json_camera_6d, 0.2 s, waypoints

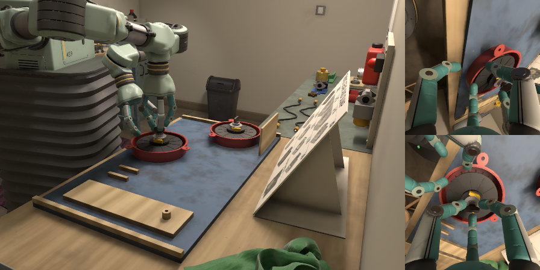R -126 -33 1037, -3 93 37, 96 13 -26, 27, tips 0 -22 147, 19 11 146, -18 11 147. L -190 -12 1112, 33 94 0, 93 -32 17, 52, tips 0 36 146, 29 -17 146, -29 -14 146. Base. Camera 452, 3 -93 -37
{"right": {"position": [-0.126, -0.033, 1.037], "rotation": [0.294, -0.347, 0.891, 0.955, 0.132, -0.264], "gripper": 0.027, "thumb": [0.000, -0.022, 0.147], "index": [0.019, 0.011, 0.146], "middle": [-0.018, 0.011, 0.147]}, "left": {"position": [-0.190, -0.012, 1.112], "rotation": [-0.163, 0.052, 0.985, 0.930, -0.325, 0.171], "gripper": 0.052, "thumb": [0.000, 0.036, 0.146], "index": [0.029, -0.017, 0.146], "middle": [-0.029, -0.014, 0.146]}, "base": [0.000, 0.000, 0.000]}

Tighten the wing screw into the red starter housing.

{"right": {"position": [-0.126, -0.025, 1.039], "rotation": [0.296, -0.347, 0.890, 0.955, 0.133, -0.266], "gripper": 0.019, "thumb": [0.000, -0.017, 0.147], "index": [0.015, 0.009, 0.146], "middle": [-0.014, 0.009, 0.147]}, "left": {"position": [-0.191, -0.003, 1.118], "rotation": [-0.178, 0.040, 0.983, 0.937, -0.298, 0.182], "gripper": 0.052, "thumb": [0.000, 0.034, 0.146], "index": [0.030, -0.017, 0.146], "middle": [-0.029, -0.017, 0.146]}, "base": [0.000, 0.000, 0.000]}
